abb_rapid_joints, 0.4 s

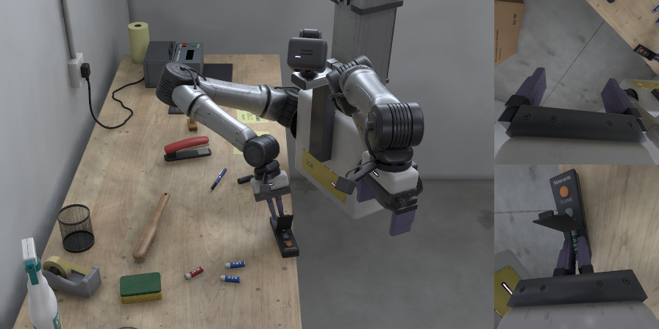R joints 112 16 -99 133 -86 50 51, 284 66 57, -3 43 -90, 91 -36 -20, 8. L joints 153 -3 108 72 27 101 -71, 363 525 406, 0 0 -100, -11 -99 0, 94. Torso joints 202. Camera 1022 1184 1106, -42 -72 -56, -86 50 0
T_ROB_R: MoveAbsJ [112.2,16.5,-98.9,132.8,-85.6,50.2,51.2], vmax, fine, tool0;
T_ROB_R: g_MoveTo 8.3;
T_ROB_L: MoveAbsJ [153.4,-2.7,107.8,71.9,26.7,100.6,-71.1], vmax, fine, tool0;
T_ROB_L: g_MoveTo 94.0;
Set_torso [202.2];

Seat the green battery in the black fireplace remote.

T_ROB_R: MoveAbsJ [108.1,18.4,-97.9,131.7,-81.1,47.8,50.2], vmax, fine, tool0;
T_ROB_R: g_MoveTo 0.0;
T_ROB_L: MoveAbsJ [153.4,-2.7,107.8,72.1,26.7,100.4,-71.1], vmax, fine, tool0;
